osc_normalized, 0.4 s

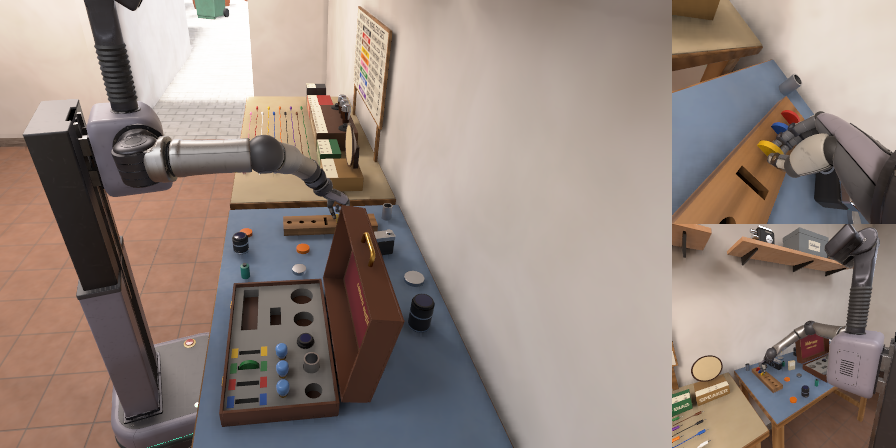R 613 -54 46, 0 0 -100, 97 -24 0, 4, tips 13 30 104, 19 46 105, 5 46 105, -8 34 49. Base. Camera 153 -1141 803, 32 77 -56, 93 -36 4

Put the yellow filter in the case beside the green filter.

[-0.048, -0.050, 0.204, 0.003, 0.008, -0.047, 1.00, 0.000, 0.000, 0.000, 0.000, 0.000, 0.000, 0.000, 0.000, 0.000, 0.000, 0.006, -0.004, 0.000, 0.000, 0.000]
